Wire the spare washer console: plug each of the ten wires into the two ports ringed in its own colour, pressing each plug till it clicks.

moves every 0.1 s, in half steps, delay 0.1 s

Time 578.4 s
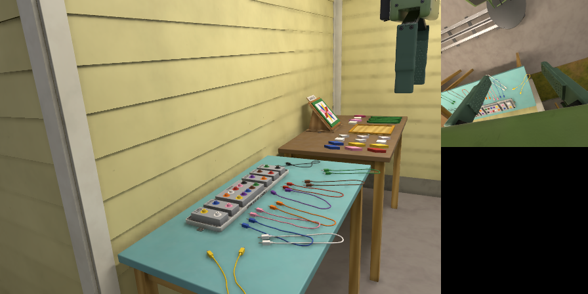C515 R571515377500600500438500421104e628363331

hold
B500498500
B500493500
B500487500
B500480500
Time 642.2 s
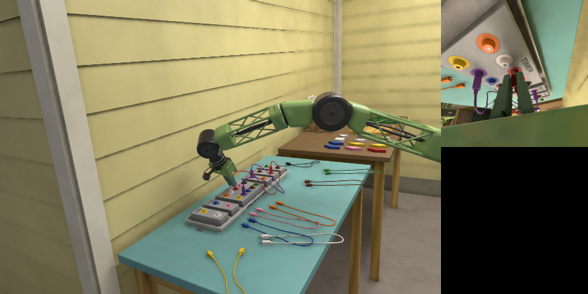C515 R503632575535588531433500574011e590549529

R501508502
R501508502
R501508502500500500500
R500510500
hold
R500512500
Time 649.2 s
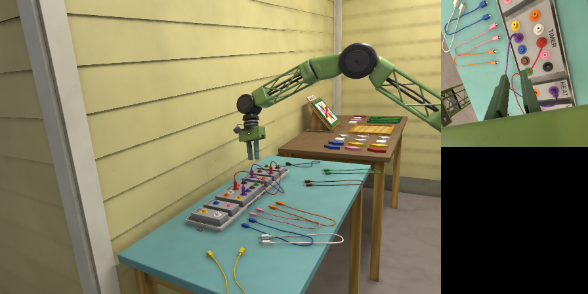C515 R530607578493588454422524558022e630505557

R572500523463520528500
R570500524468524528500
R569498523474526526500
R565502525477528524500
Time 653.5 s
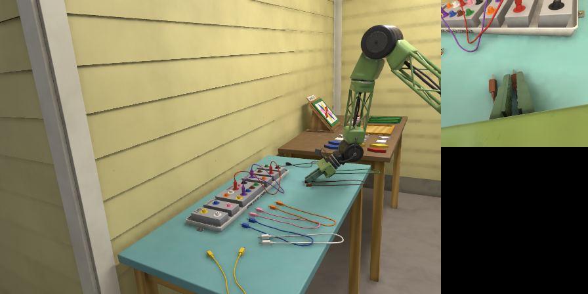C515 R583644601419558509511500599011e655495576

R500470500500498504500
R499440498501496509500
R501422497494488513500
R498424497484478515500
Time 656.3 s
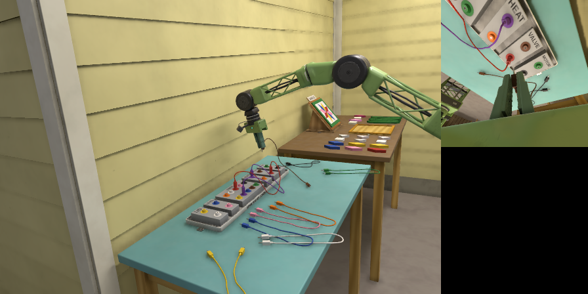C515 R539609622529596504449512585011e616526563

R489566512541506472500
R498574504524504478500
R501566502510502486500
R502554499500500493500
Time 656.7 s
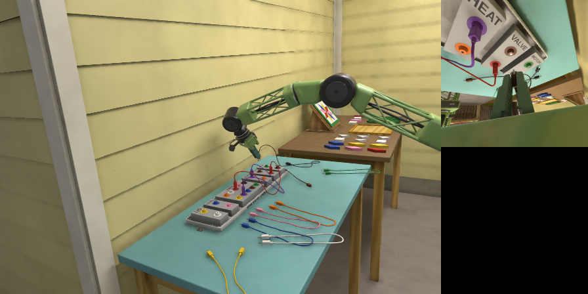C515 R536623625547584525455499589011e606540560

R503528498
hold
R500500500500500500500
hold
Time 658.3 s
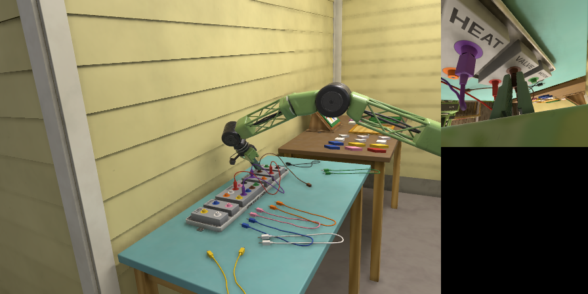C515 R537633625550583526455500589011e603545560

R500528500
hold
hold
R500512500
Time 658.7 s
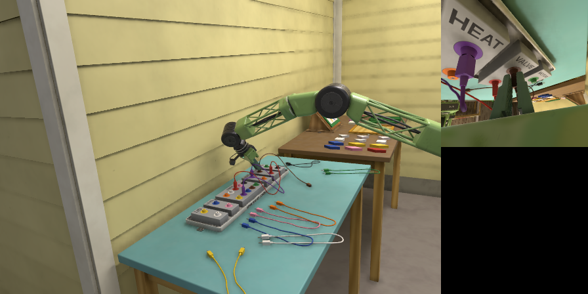C515 R537633625550582526455500589011e603545560

R500498500
R500494500
hold
hold
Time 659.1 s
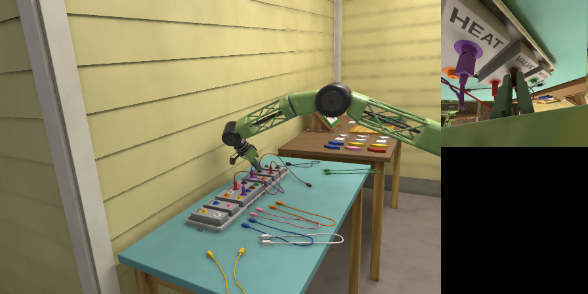C515 R537633625549583525455500589011e604544561

R500500500
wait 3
R500500500500500500511
hold
hold
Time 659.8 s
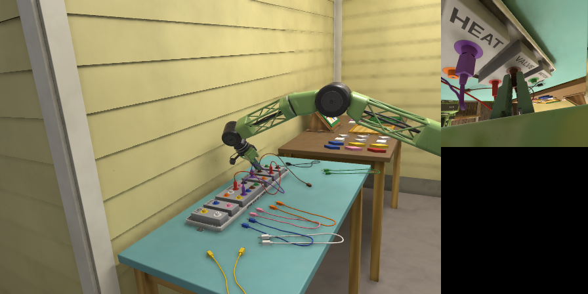C515 R537633625549583525455500589017e604544561

hold
R496490498501500502500
R486462492503498505500
R478430488500494507500
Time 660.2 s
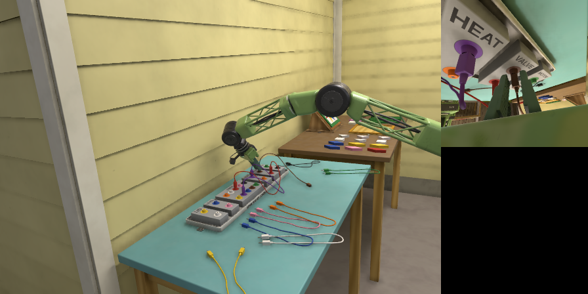C515 R536631624548584525455499589022e604542560

R478408488490488511500
R492408488478478509500
R524422478462468503500
R551448468450464496500
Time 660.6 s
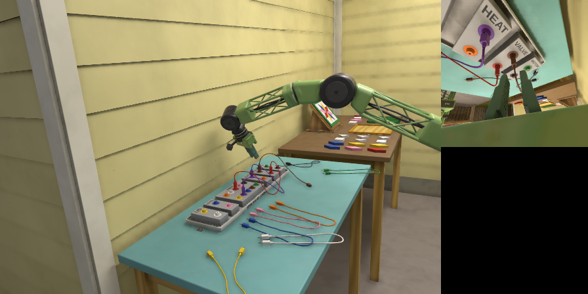C515 R534612621540589521443506582022e611530558

R569476463444462493500
R579498460442462494500
R580506459441464497500
R582506457439464501500
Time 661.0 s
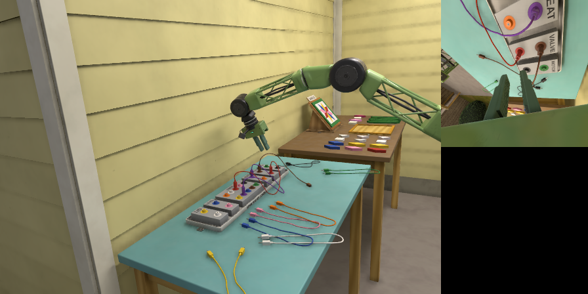C515 R549608613540591495424537553022e621518562

R583508459438466504500
R583506459439468508500
R580506461438470514500
R581508463437474516500
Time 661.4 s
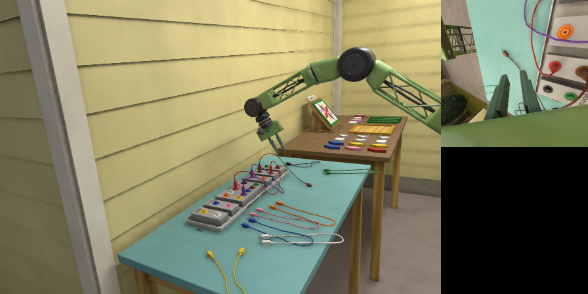C515 R566609603541585465413547512022e631511568

R576518463436476519500
R567532467438480522500
R549552476440484529500
R531566485444486531500
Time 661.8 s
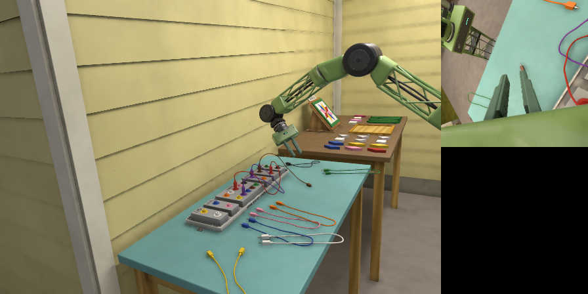C515 R581614596536569437407529478022e637512577

R515572493453490527500
R505566497465494523500
R501556502479498511500
R500542500489500502500
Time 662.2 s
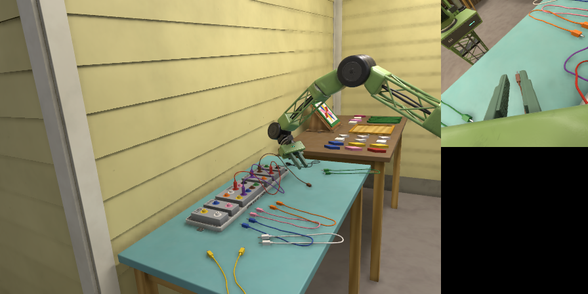C515 R584628595529552420406501467022e634524587

R499522498
hold
hold
hold
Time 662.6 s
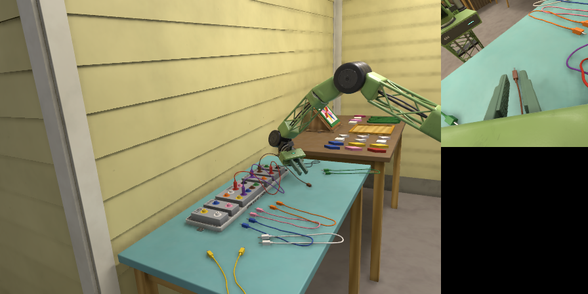C515 R584632594529550418406500467022e633527588

hold
R509512485501498502500
R516528469
R517536463501498502500
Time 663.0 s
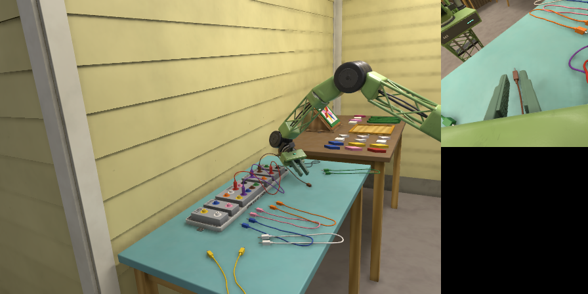C515 R586635591529550419406500466022e633526587

R517538470502496503500
R512534478500498500500
R506526487
R501516497499500498500
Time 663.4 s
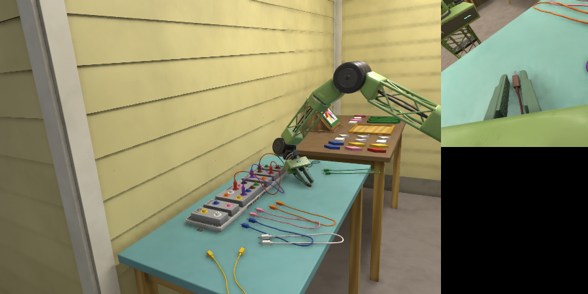C515 R588643586530550419406500465022e631527586

hold
R500500500
R500500500500500500478
hold
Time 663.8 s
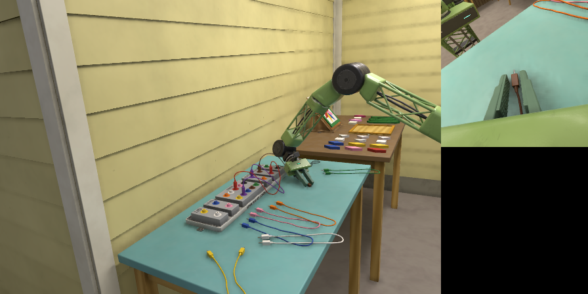C515 R588643586530550419406500465018e630528586

hold
hold
hold
hold
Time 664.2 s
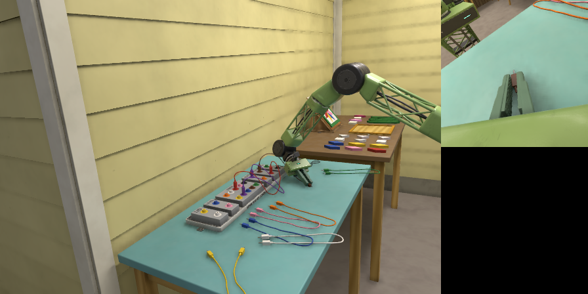C515 R588643586530550419406500465011e630528586

hold
hold
R500470500503500501500
R500438500510502501500
R502414499526508488500
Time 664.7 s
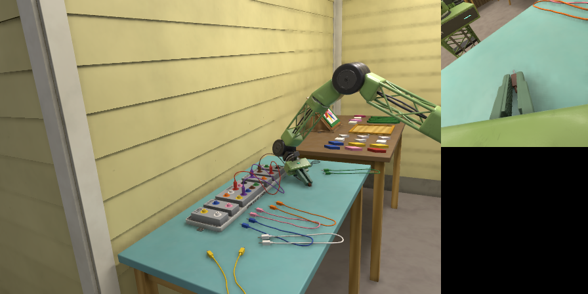C515 R588639586530552420406500465011e633522584

R498408501541514474500
R496402500550520471500
R486404500553524471500
R460422492555524475500
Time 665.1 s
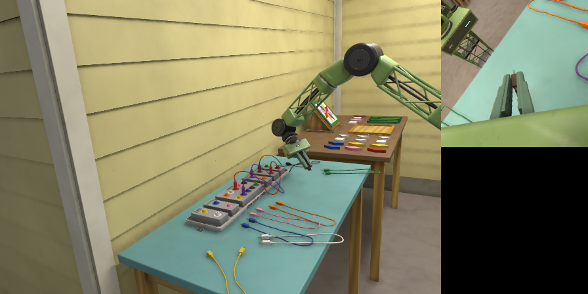C515 R587618586532569435405526481011e641502570

R430444487555526479500
R410468481555528482500
R400486481554530485500
R393498478552532488500
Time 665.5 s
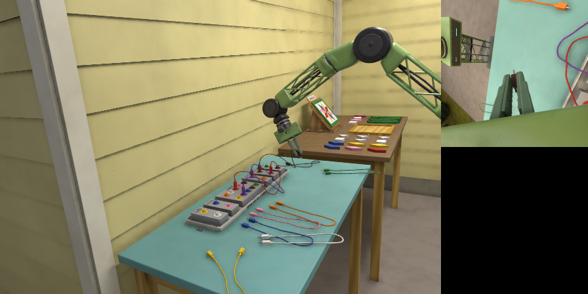C515 R572607583534585460411542515011e635498555

R394498479551534494500
R393498480549538499500
R393498480548540505500
R393498480546540509500
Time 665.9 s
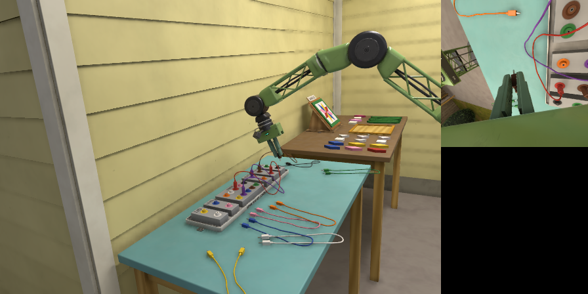C515 R548606579531594486422533553011e625503543

R394502482545542512500
R402528484541544512500
R418552486535542511500
R451576493527532504500
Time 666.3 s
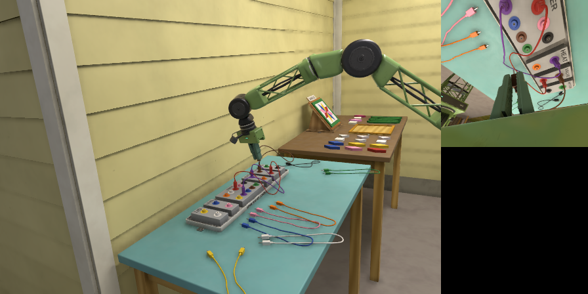C515 R526609576523597508443507582011e614512535

R479586497515520498500
R497578502506510494500
R500560500498504494500
R502532499498500497500
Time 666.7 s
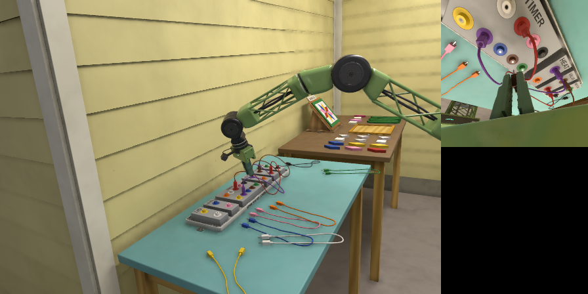C515 R522625575526595514455499589011e607521534

hold
hold
hold
hold
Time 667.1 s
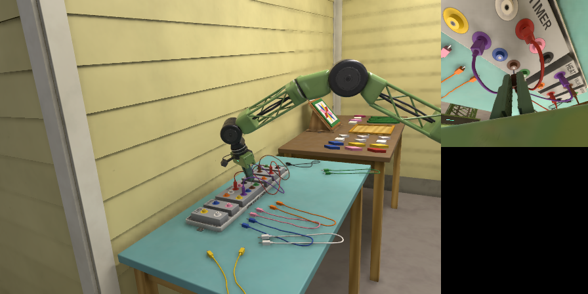C515 R522628575527595514454500589011e606522535

hold
hold
hold
hold
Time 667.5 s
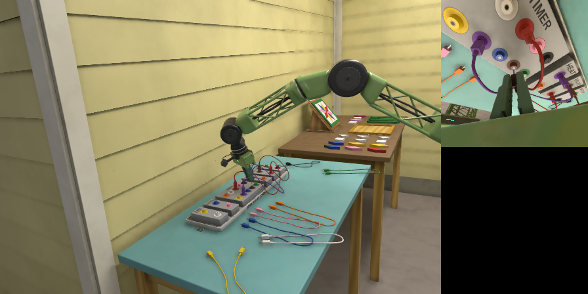C515 R522628575527595514454500589011e606522535

hold
R500506500
R499512498
R499514498
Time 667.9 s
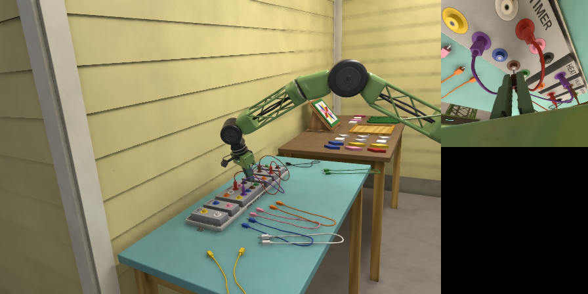C515 R522629575527595514454500589011e606523535

R500514500
R500512500
R500518500
hold
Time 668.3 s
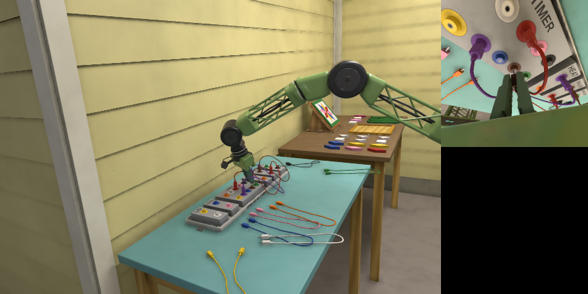C515 R522630575527595514454500589011e605523535

hold
R500508500
R500500500
R500498500
hold
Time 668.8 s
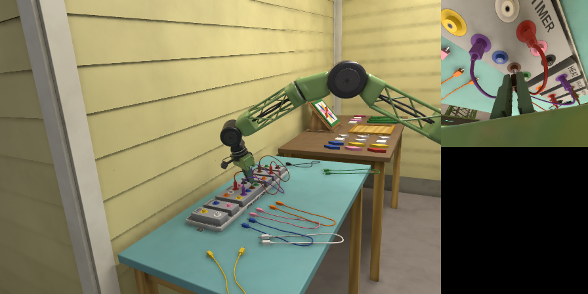C515 R522630575527595514454500589011e606523535

hold
hold
R500500500
R500504500
R500506500
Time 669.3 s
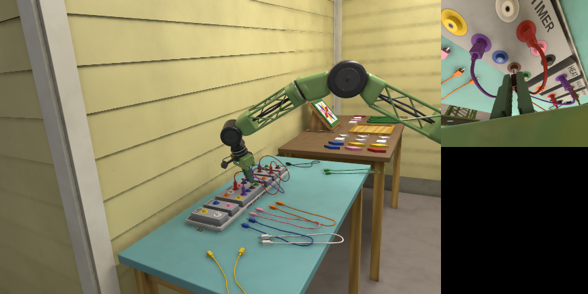C515 R522630575527595514454500589011e606523535

R500508500
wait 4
R502506499
R499506498
R497506499
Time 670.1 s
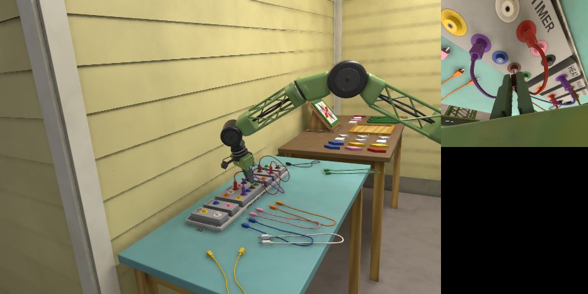C515 R522630575527595514454500589011e606523535

R498508501
R499508503
R501506502
R502506503
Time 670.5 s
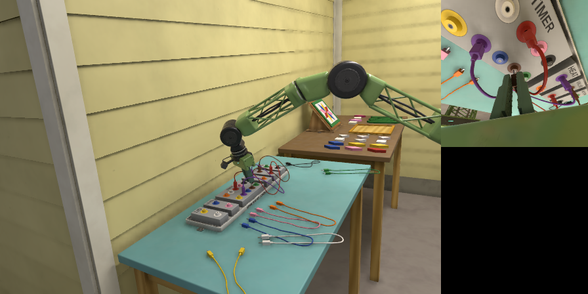C515 R522630575527595514454500589011e605523535

R504508502
hold
R504508500
R504506500
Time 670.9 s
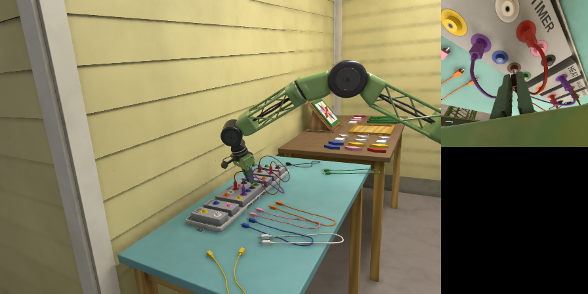C515 R522630575527595514454500589011e606523535

R504506500
R502508496
R501508497
R498508497
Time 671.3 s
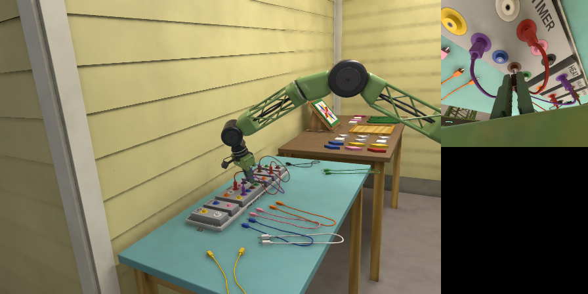C515 R522630575527595514454500589011e606523534

R496506498
R493506497
R494508499
R496506500
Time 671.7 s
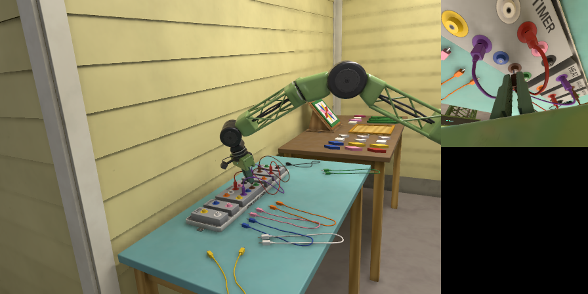C515 R521630574528595514455500589011e605524534

R498508504
R499508506
R500506504
R502504499
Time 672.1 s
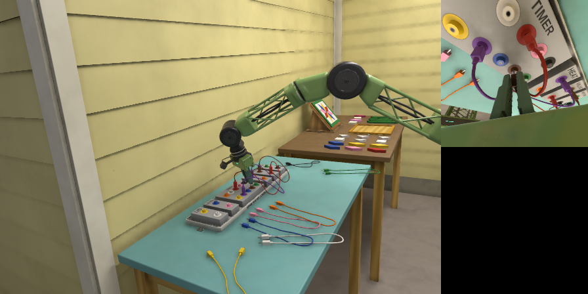C515 R521631575527595513454500589011e605524535

R502504499
R503506501
R503508501
R500508500500500500500
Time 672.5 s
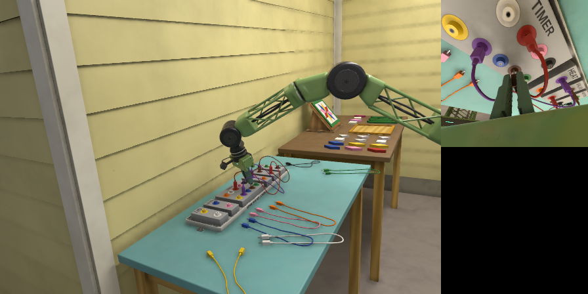C515 R521631574527595514454500589011e605524535

R500508500
R500508500500500500500
hold
R501506502
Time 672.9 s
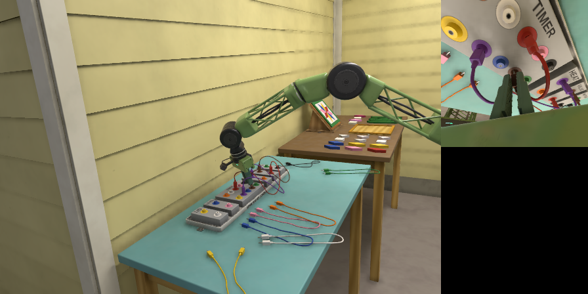C515 R520632574526596513454500589011e605524535

R500508500498500501500
R500508500
R500508500
R500510500
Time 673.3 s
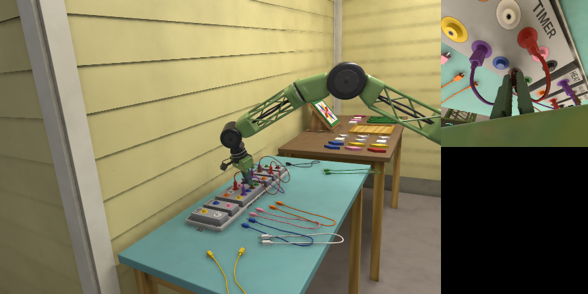C515 R520632574526596513454500589011e605525535

hold
R500512500
hold
hold
hold
R500510500500500500500
R500502500
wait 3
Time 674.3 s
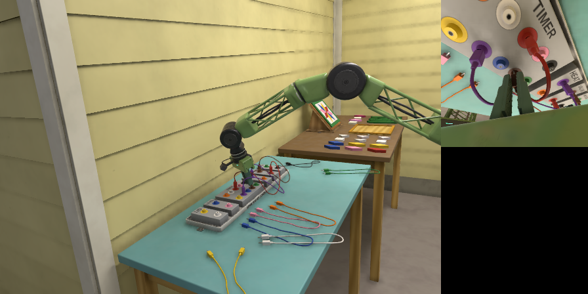C515 R520632574526596513454500589011e605525535

hold
R500492500
R500484500501500497500
R501480502505500490500
R505484504512500481500
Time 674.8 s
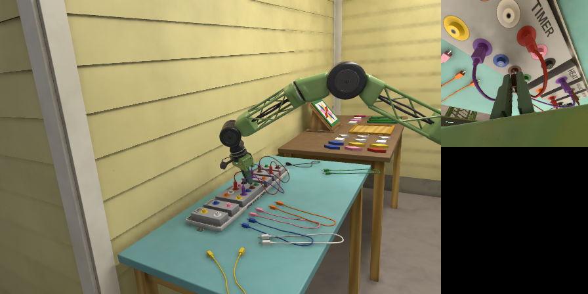C515 R521630574529595514454500589011e604525534

R508490505513500475500
R510494505513500475500
hold
R503500501504500495500
